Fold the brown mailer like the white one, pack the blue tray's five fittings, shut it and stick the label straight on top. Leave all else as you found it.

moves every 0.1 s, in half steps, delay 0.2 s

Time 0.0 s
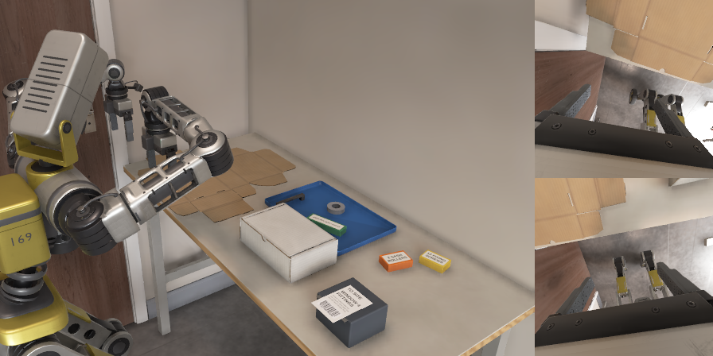C527 R428668583500600500560500420110e468625524 L381672663500600500560500420110e314632643

hold
R500496500 L500496500
R500486500e500486500 L500486500e500486500
R500474500e500472500 L500474500e500472500
R500464500e500462500 L500462500e500462500
R500454500e498458500 L500454500e502458500
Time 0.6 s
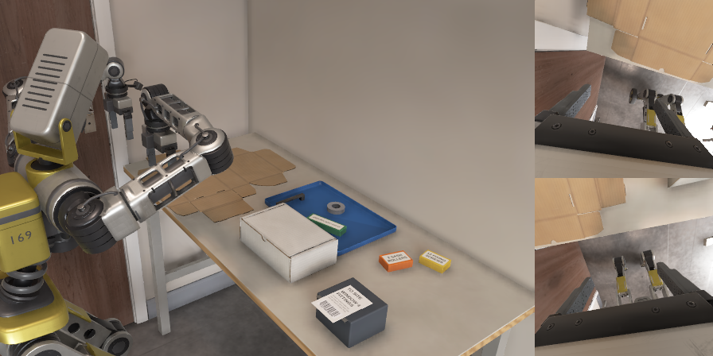C527 R428665583500600500560500420110e468623524 L381669663500600500560500420110e314631643

R500450500e498456500 L500450500e502458500
R498456500e500458500 L500456500e500460500
R500458500e500458500 L500458500e500458500
R500458500e500460500 L500460500e500458500
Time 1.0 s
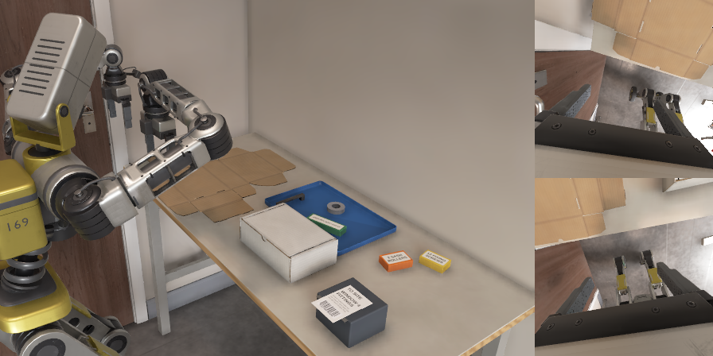C527 R428655583500600500560500420110e468614524 L381659663500600500560500420110e314622643

R500462500e500462500 L500462500e500460500
R500464500e500462500 L500464500e500462500
R500462500e500462500 L500462500e500462500
R500462500e500462500 L500462500e500462500
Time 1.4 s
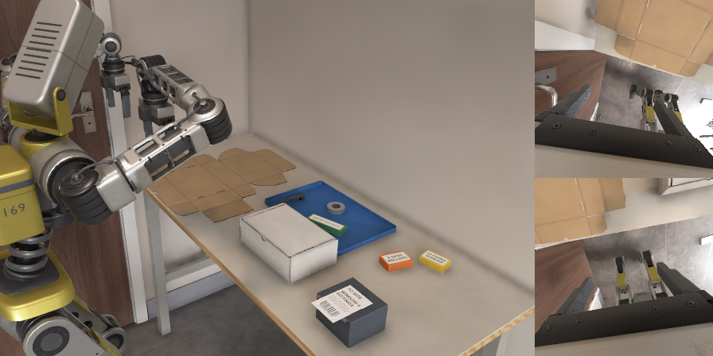C527 R428646583500600500560500420110e468605524 L381650663500600500560500420110e314613643

R500464500e500462500 L500464500e500462500
R500464500e500462500 L500464500e500462500
R500464500e500462500 L500464500e500462500
R500464500e500464500 L500462500e500462500
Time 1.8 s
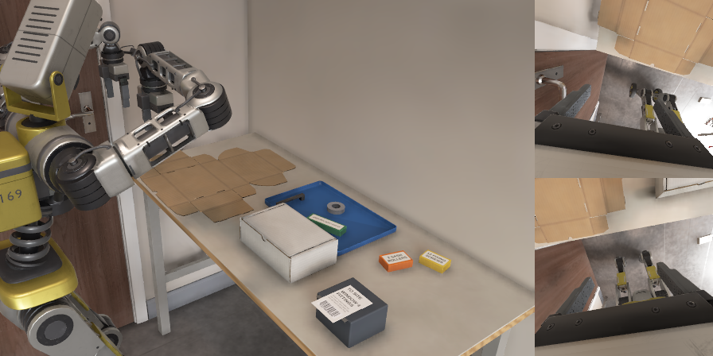C527 R428638583500600500560500420110e468597524 L381642663500600500560500420110e314604643

R500468500e502466500 L500468500e498466500
R500478500e504472501 L500480500e498472502
hold
L500500500
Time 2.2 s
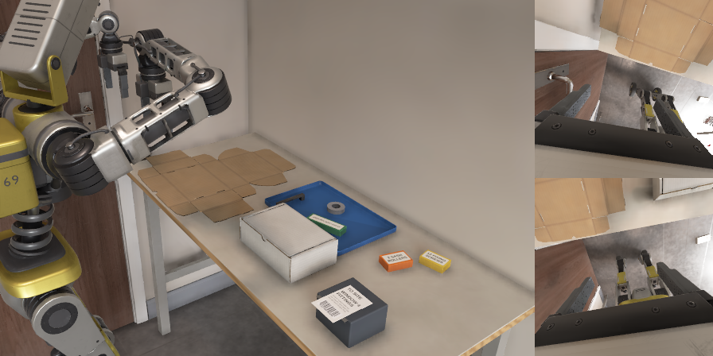C527 R428631583500600500560500420110e468588524 L381634663500600500560500420110e314596643

hold
hold
R500498500
hold
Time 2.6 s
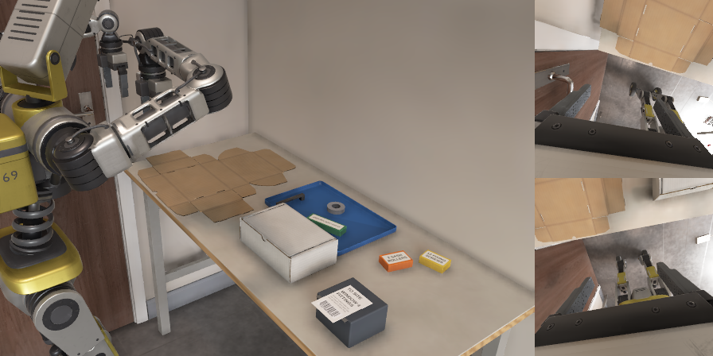C527 R428630583500600500560500420110e468587524 L381634663500600500560500420110e314594643

R498500502500500502500
R491502502501502506500
R481504504502504511500
R472506507503506517500e502504498
R464506509504508523500e503504496
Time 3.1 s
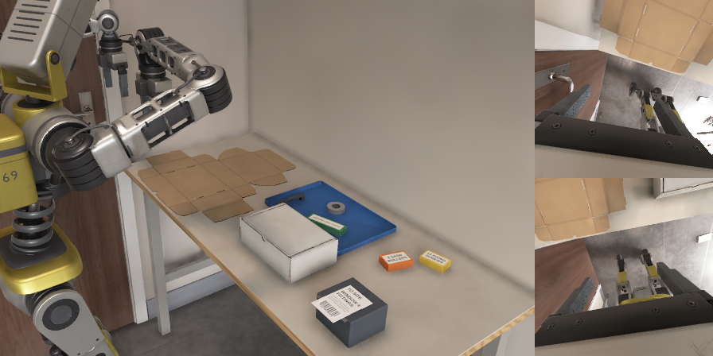C527 R427631583498600500560502420110e469587524 L381634663500600500560500420110e314594643

R457502510505512527500e507512495
R449500512504516533500e509516496
R440496515502518541500e509518498
R435490518501522545500e509520498
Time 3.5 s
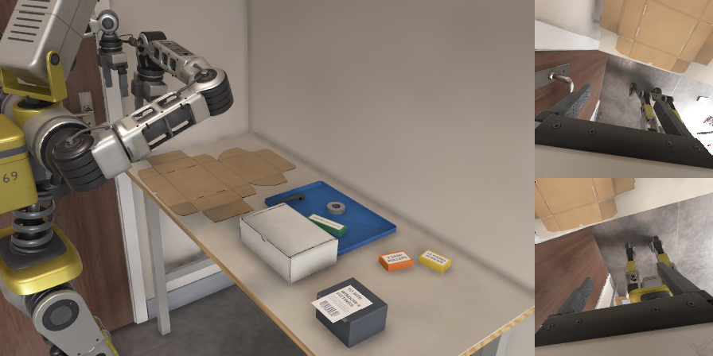C527 R419632585482598504553513416110e469589524 L381634663500600500560500420110e314594643

R433482521500526551500e509522496
R432472525499528557500e511526494
R435460530494532560500e511528496
R440450533491536564500e511530494
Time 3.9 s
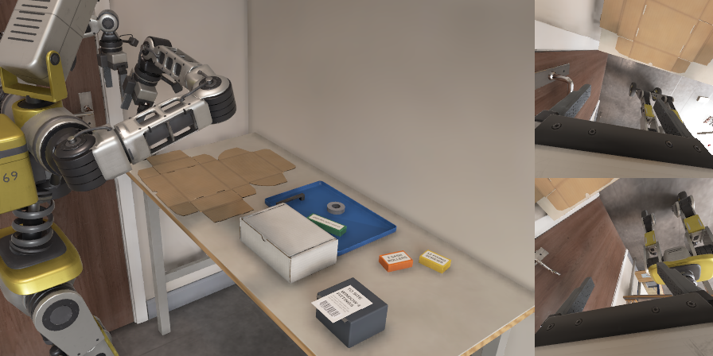C527 R405630589451586511531529409110e471593523 L381634663500600500560500420110e314594643

R449440539487540567500e512532492
R464432546482544572500e509530494
R481428553477546575500e509534494
R502430560475548576500e510538492
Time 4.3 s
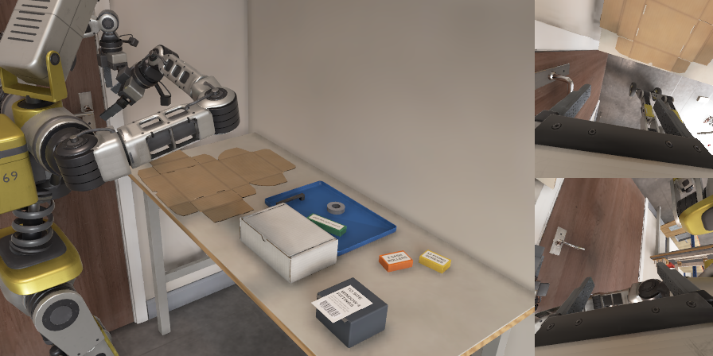C527 R392619596421556524490528404110e473600523 L381634663500600500560500420110e314594643

R525432566470550578500e511536488
R549442571465552581500e508540491
R569458575461552582500e508540489 Le500498500
R587478573457554581500
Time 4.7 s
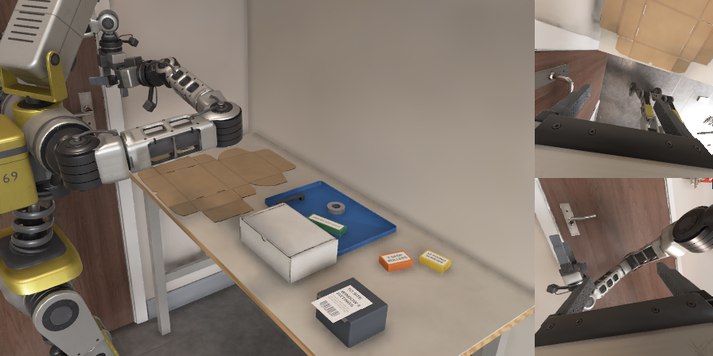C527 R392603609414513549449490414110e475607521 L381634663500600500560500420110e314594643

R602502569455554581500
R614526562455554581500
R620552553451554580500
R621578538450556576500
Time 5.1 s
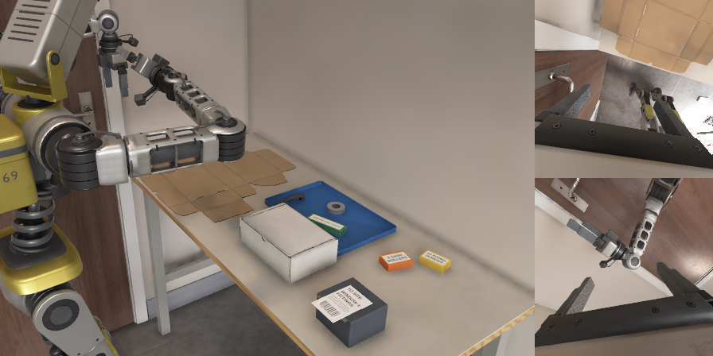C527 R411598625442487580446432450110e477615518 L381634663500600500560500420110e314594643

R616602521449556571500
R606618503449554569500e501540484
R597630485448554565500
R586636466449554561500
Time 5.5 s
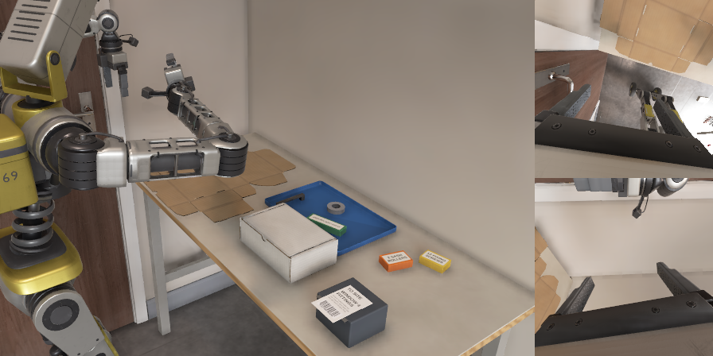C527 R437615634486500599487401498110e477622515 L381634663500600500560500420110e314594643

R577634452449554559500
R569626438448554557500
R564614427448554555500
R553600421453552552500e499520485
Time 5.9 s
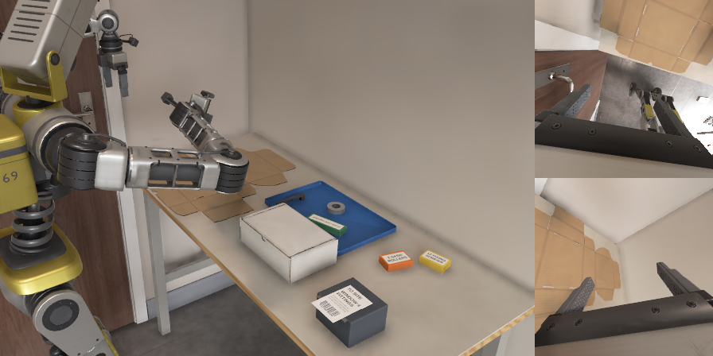C527 R456644627517539591542414529110e477630512 L381634663500600500560500420110e314594643

R538584420456548548500e499520485
R525564424459540543500e500512488
R514548429464534540500e500508490
R505538434468530536500
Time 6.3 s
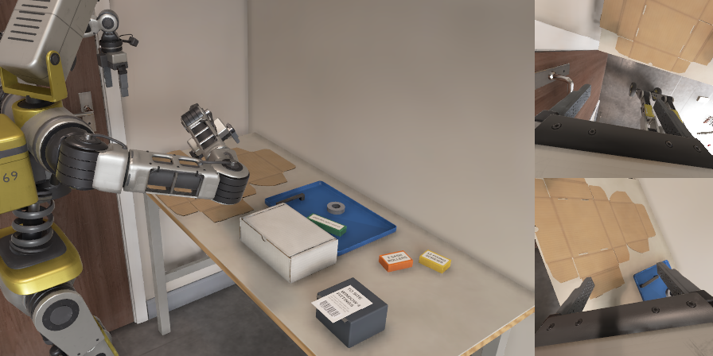C527 R468667610523576561582451529110e477635508 L381634663500600500560500420110e314594643

R502530441471526531500
R498522451475520525500
R494516458480516520500
R493510466482512517500
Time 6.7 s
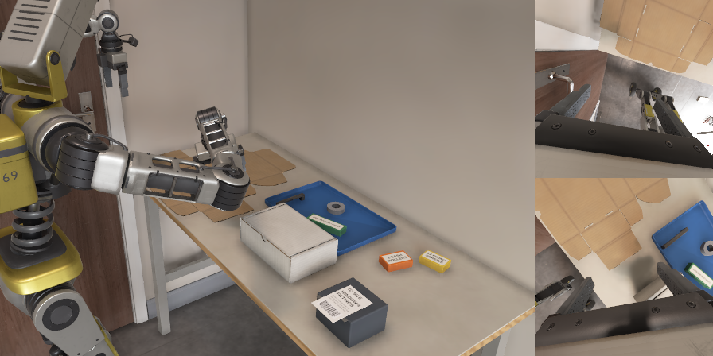C527 R469676595510593536597483516110e477636505 L381634663500600500560500420110e314594643

R495506475487508514500
R497504485492506509500
R500502492
hold
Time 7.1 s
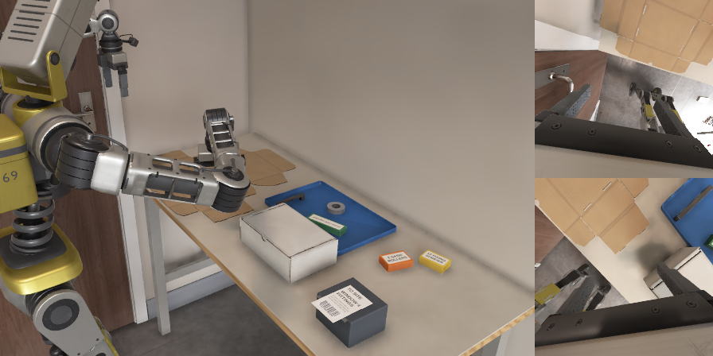C527 R468678587500597523600498507110e478637504 L381634663500600500560500420110e314594643

R500500500
hold
hold
L513528464500528500500
L525558427500554500500e501524506
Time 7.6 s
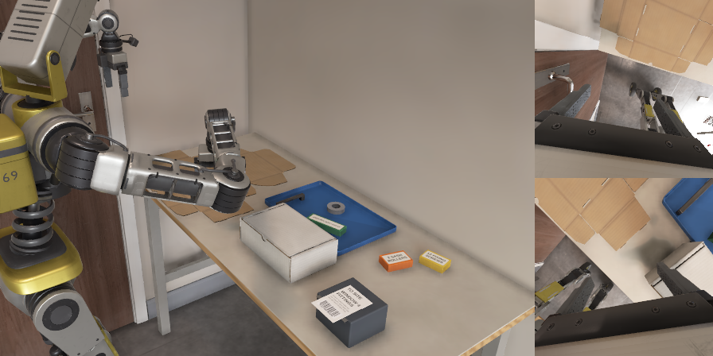C527 R468678586499598521600500506110e478637504 L381634663500600500560500420110e314594643

L527568414500564500500e505520507
L527566416500566500500
L529566416500564500500
L529568414498564500500e534506513
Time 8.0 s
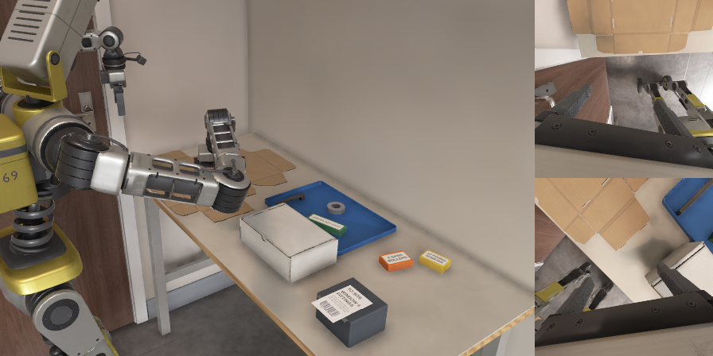C527 R468678586499598521600500506110e478637504 L386646648500600500525500403110e314597644

L529568414498564500500
L529566416500564500500
L529566416500564500500
L529566416498564500500
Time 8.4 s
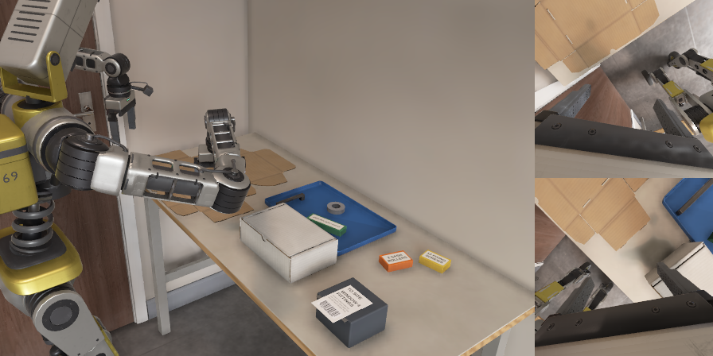C527 R468678586499598521600500506110e478637504 L393661629500600500476500403110e322598646

L529566416498564500500e594498509
L529566416498562498500e602498502
L527566416498562498500
L526560422500560500500
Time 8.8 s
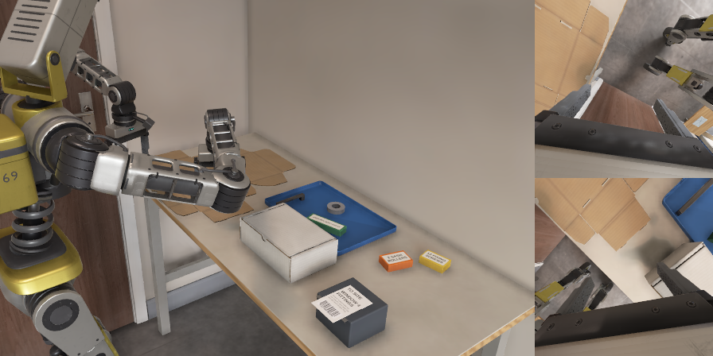C527 R468678586499598521600500506110e478637504 L399676610499600500433500426110e340597649

L518536453500536500500
L507512485
L500500500498500498500
hold
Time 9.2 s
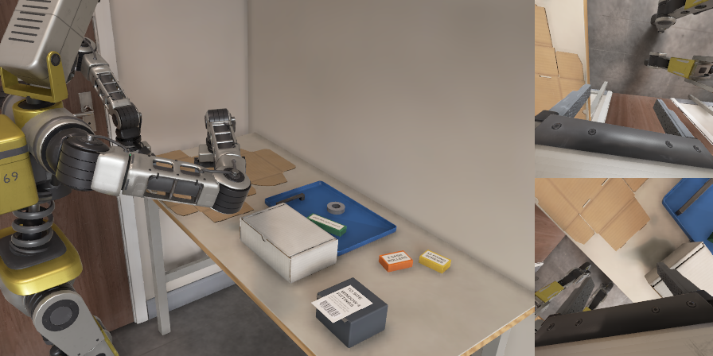C527 R468678586499598521600500506110e478637504 L403686597500600500411500453110e362600647

L500500502500500500500 B501500500
B509500500
B523500500
B538500500
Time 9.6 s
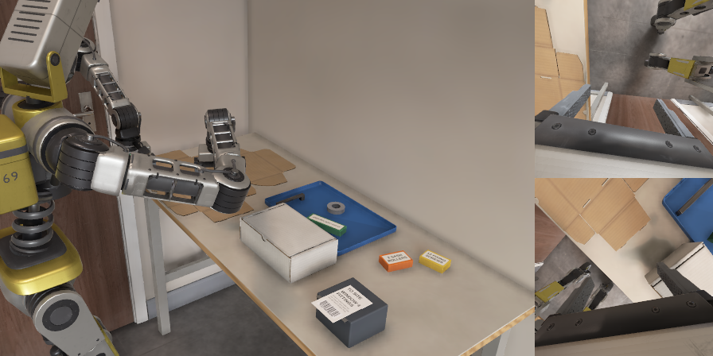C527 R468678586499598521600500506110e478637504 L403686597500600500411500454110e361600647

B549500500
B554500500
B553500500
B546500500
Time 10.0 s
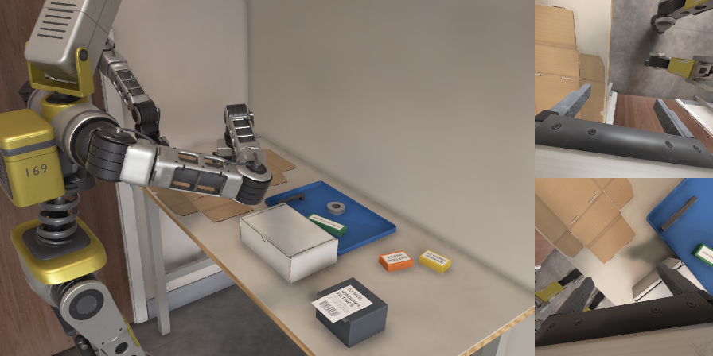C527 R482678597499598521600500506110e490637513 L418686608500600500411500453110e373600656

B534500500
R496498497500500500500 B518500500
B504500503
B499500513
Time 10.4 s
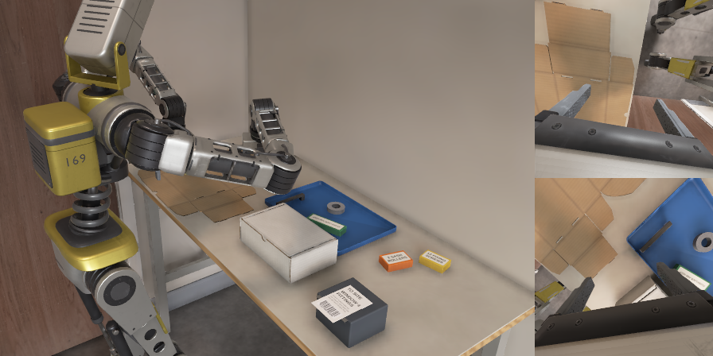C527 R497679608499598521600500506110e506637525 L433686619500600500412500453110e390600668

R498498500 B501500528
B504500542
R501502504 B506500553
R498500502 B507500562
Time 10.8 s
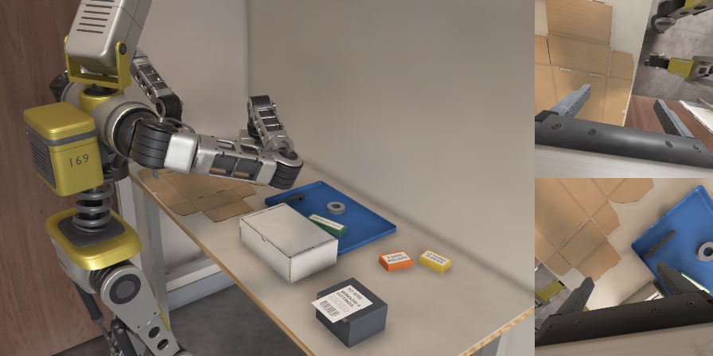C527 R493678614497598521599500512110e508637531 L428686621500600500414500448110e386600669

L498500500 B508501568
R500500502 L498500502 B508501571
R500500502 B507500571
B507500567
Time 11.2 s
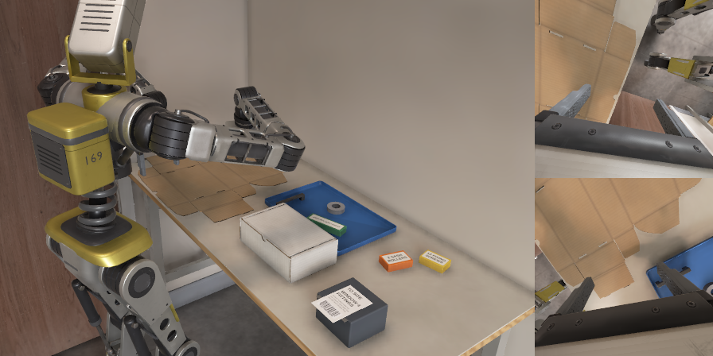C527 R480678635493598520595500531110e511637554 L415686629500600500426500433110e365600667

B506500560
L502500500 B505500551
B504500540
B503500526
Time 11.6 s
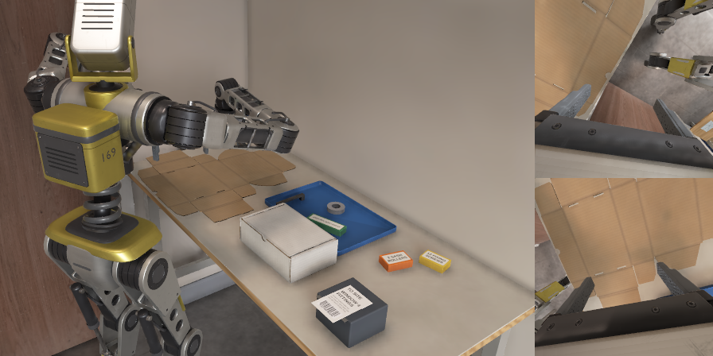C527 R463678652490598518587500549110e509637580 L401686633500600500441500419110e343600661

R502500498 B501500512
L502500500
R502500498
hold
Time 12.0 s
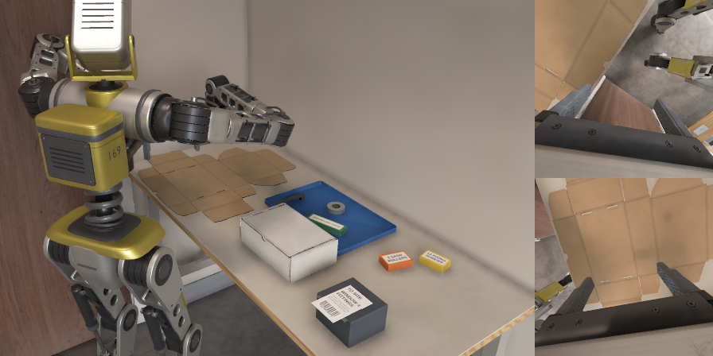C527 R457678657489598517583500555110e506637591 L396686634500600500447500415110e334600656

R500500500 L500500500
hold
hold
R493530523
R485560544500502500470
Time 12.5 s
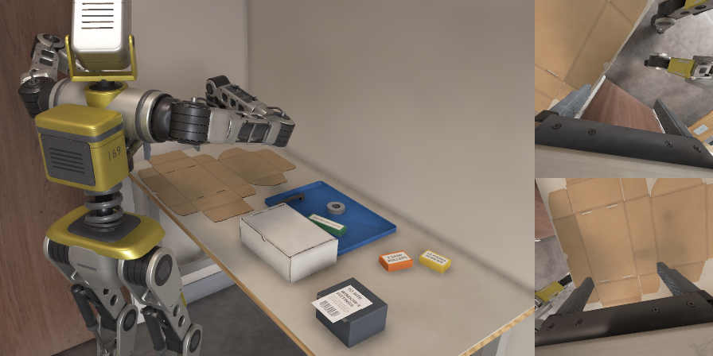C527 R457678657488598518583500555110e507637590 L396686634500600500446500416110e335600657

R482576547
R485576542
R491582527
R497586514
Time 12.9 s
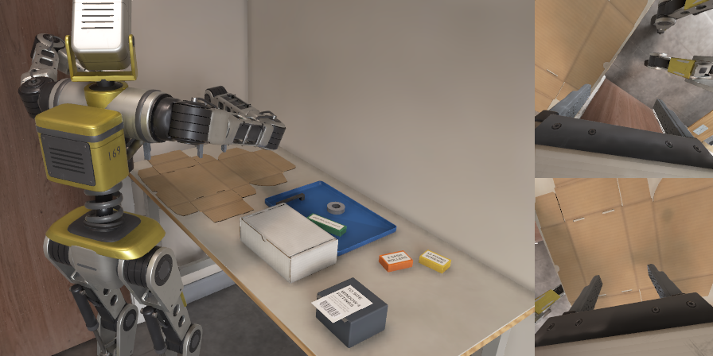C527 R454691665489598517584500554080e501641594 L396686634500600500446500416110e335600657

R499582506
R500572502
R500554500
R500536500
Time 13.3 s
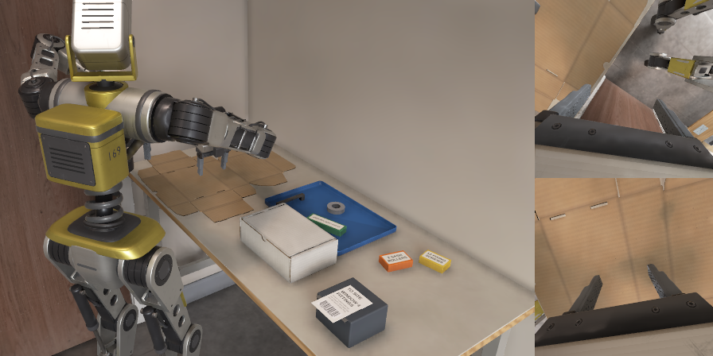C527 R454709668489598517584500554080e494648595 L396686634500600500446500416110e335600657

R500516500
hold
hold
R485510505500496500500
R469510510500488500500
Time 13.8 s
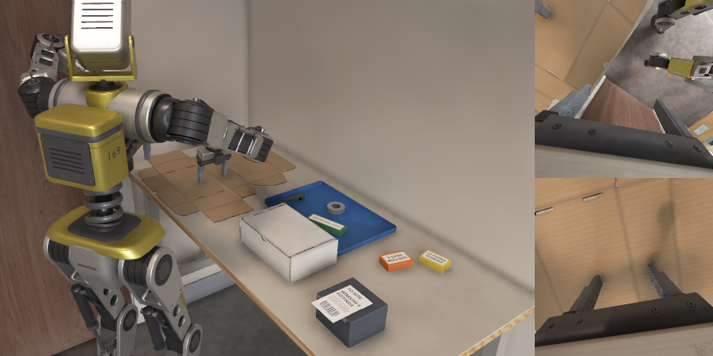C527 R454714668489598518584500554080e492651594 L396686634500600500446500416110e335600657

R463510513500482500500
R464510509500478500500
R466510505500476500500
R469510500500474500500e485494511
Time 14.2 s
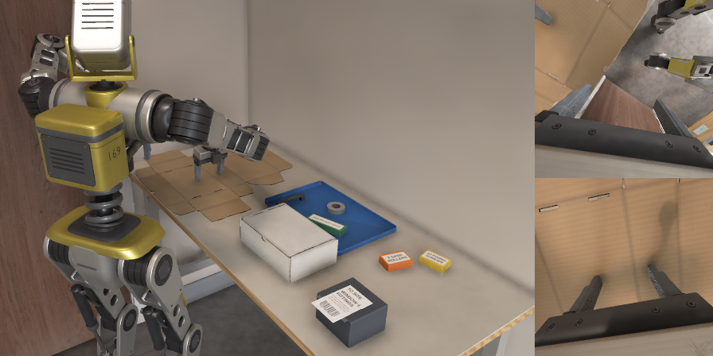C527 R450714670487598517580500560080e489651597 L396686634500600500446500416110e335600657

R475510493500472500500
R483510484500474500500
R492510478500476500500
R500510478500478500500
